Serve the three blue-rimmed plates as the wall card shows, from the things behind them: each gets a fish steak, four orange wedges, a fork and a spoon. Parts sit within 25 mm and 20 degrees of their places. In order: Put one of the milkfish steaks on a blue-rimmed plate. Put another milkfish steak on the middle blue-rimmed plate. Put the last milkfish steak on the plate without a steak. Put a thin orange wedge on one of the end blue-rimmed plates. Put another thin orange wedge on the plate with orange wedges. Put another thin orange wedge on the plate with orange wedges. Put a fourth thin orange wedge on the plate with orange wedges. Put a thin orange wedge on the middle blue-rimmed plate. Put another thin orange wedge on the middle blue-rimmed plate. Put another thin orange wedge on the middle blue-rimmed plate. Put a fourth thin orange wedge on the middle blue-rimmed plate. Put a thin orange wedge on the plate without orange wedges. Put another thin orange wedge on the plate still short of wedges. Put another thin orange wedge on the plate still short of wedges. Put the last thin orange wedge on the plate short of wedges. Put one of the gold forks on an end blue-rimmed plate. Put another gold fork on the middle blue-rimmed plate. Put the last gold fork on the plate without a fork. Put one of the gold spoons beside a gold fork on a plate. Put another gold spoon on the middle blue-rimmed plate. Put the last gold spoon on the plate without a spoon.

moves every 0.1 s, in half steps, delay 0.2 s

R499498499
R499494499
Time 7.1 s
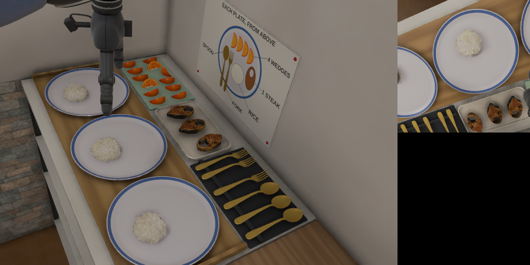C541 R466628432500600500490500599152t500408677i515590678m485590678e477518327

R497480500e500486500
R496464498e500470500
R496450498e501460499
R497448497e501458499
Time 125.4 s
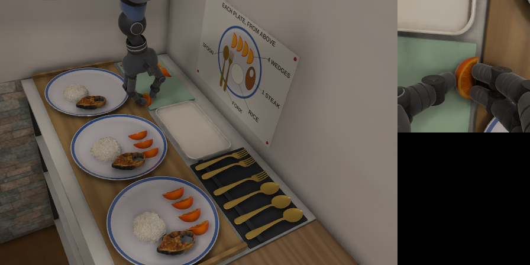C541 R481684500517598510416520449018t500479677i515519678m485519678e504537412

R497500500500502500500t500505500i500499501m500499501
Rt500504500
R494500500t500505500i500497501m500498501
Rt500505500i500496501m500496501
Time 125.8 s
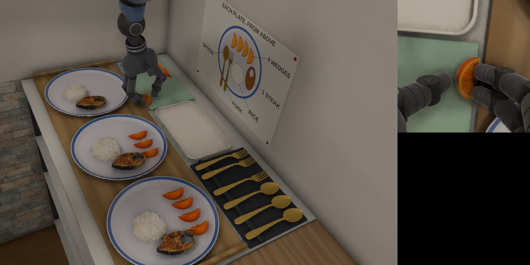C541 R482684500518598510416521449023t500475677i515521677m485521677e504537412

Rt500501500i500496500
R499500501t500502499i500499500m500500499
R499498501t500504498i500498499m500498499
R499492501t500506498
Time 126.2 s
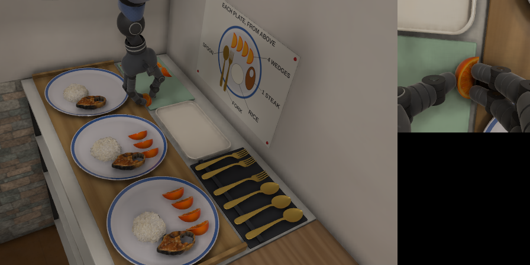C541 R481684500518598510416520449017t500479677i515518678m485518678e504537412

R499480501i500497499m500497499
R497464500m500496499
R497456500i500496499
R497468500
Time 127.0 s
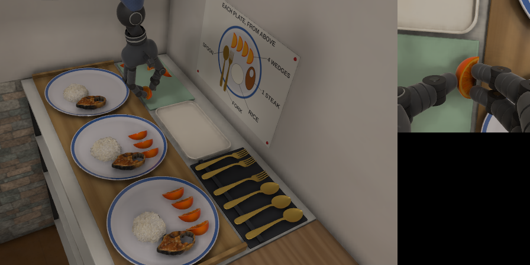C541 R481677500518598510416521450015t500481676i515518678m485519678e505533410

R495482491500510500500
R494468481501522499500
R490468460501546499500e505492490
R488478443500568500500
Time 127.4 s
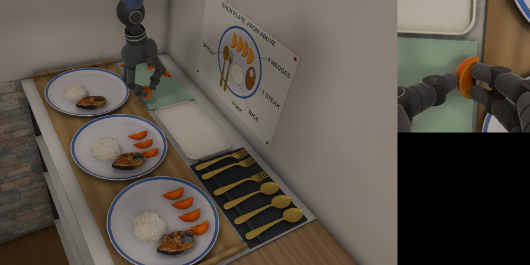C541 R481675499518598510413521455015t500481676i515518678m485519678e505533410

R484486436500580500500
R486496432499586499500
R486498429497588500500
R484498427499590501500
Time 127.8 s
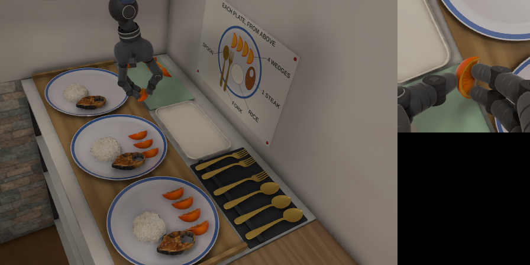C541 R479671486521598500402521503015t500481676i515518678m485518678e507532406

R486502429500586500500
R486510432497580500500
R489524444497570500500e501480501
R489540456497554500500i500495498m500495498e497488508
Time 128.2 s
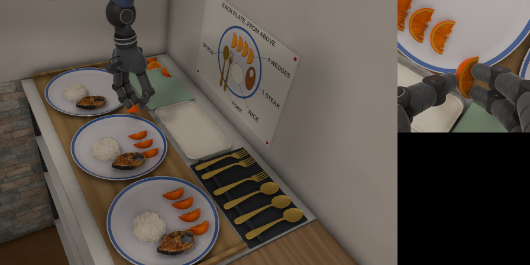C541 R476672471517598488424521562015t500481676i515518678m485518678e509538400

R493540474499532501500e500518500
R495540486499514501500
R500522497
hold
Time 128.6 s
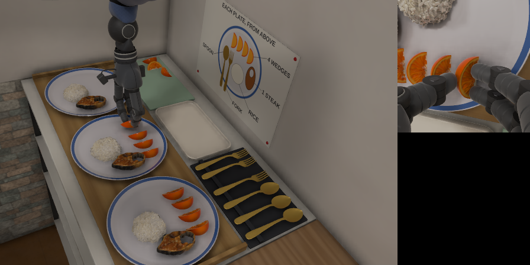C541 R475680463511598482450521584015t500481676i515518678m485518678e510538400

R496498498
hold
hold
hold
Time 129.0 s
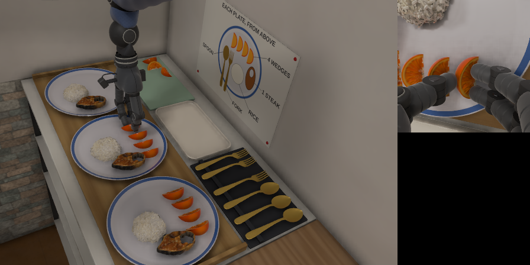C541 R475682462511598481450522584015t500481676i515518678m485518678e509540400

Rt500502499i500498499m500498499
R499496499t500501500i500499500m500499500
Rt500499500i500501500m500502500
R497496500t500497500i500503500m500503500
Rt500496500i500504500m500504500
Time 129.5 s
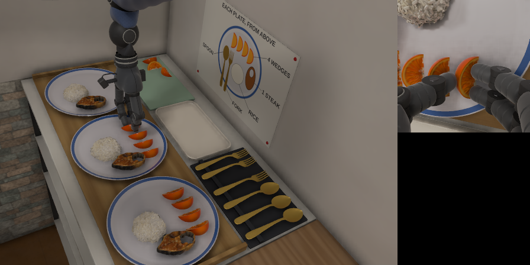C541 R475682462511598481450522584016t500480677i515518678m485518678e509540400

R497496500t500496500i500504500m500504500
Ri500503500
R497494500i500502500m500502500
R497478500500498500500
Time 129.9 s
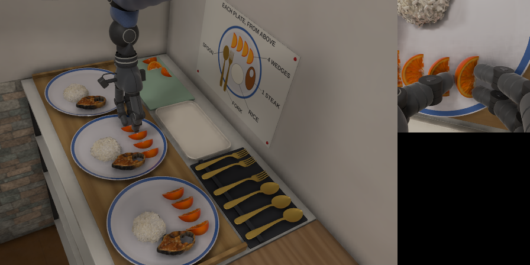C541 R475682462511598481450522584024t500476677i515522678m485522678e509540400

R498460507500492500500i500501500
R500450530500468500500
R499450555499442501500e487462533
R500466571497424503500e480466549
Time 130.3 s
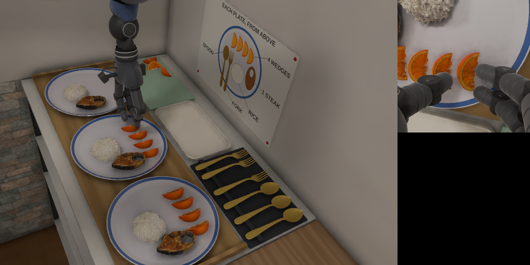C541 R475677464512598482445521581026t500475677i515523678m485524678e510538399

R503484579497416503500e477478551
R504494581496412501500e477482549
R504496581496410501500e477486546
R504496581497410500500e477484543
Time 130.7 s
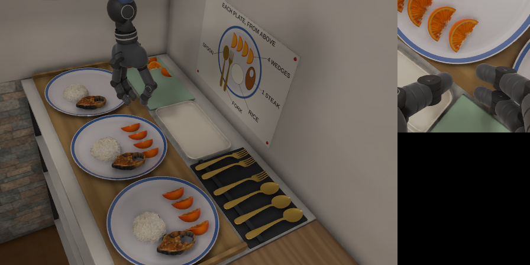C541 R476671480518598489409521537026t500475677i515524678m485524678e506530409

R504496581497412500500e477484540
R504496581497412500500e479488536
R502496582499410499500e480488532
R504498581499410499500e482486528
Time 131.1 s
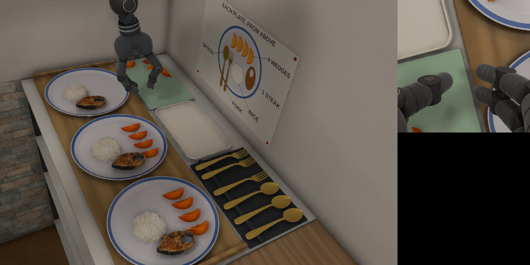C541 R478671498521598499406520471026t500475677i515524678m485524678e500526419

R505496579499410499500e484486523
R507494581500410497500e482486525
R505496582500410497500e481490526
R504496581500410497500e478494532
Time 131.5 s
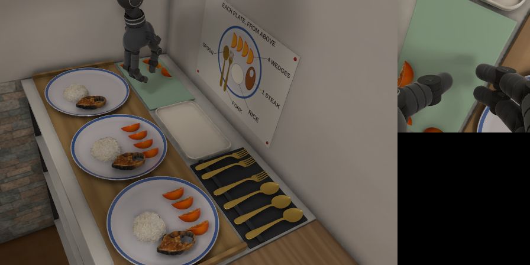C541 R479671517519598510446519418026t500475677i515524678m485524678e495522427

R507496581502410496500e476496533
R505496582503410497500e473498536
R504498578503414497500e475508534
R504502572503422497500e485534525
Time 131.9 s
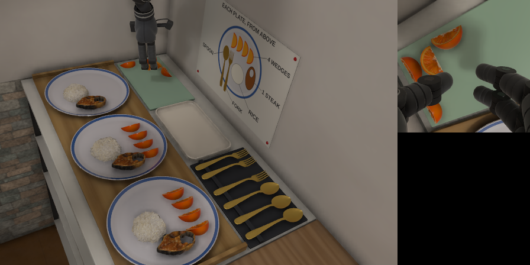C541 R481671535511598519511518402026t500475677i515524678m485524678e490519434

R505510561503432497500e497562514
R504522540504452499500e504572504
R502528520503474500500e504564502
R498518507503490500500e503542500
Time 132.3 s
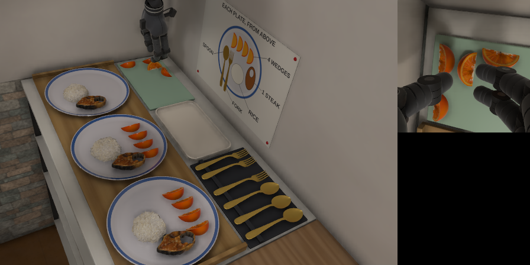C541 R482673550500597523561518423026t500475677i515524678m485524678e485524440

Re501520499
hold
hold
hold
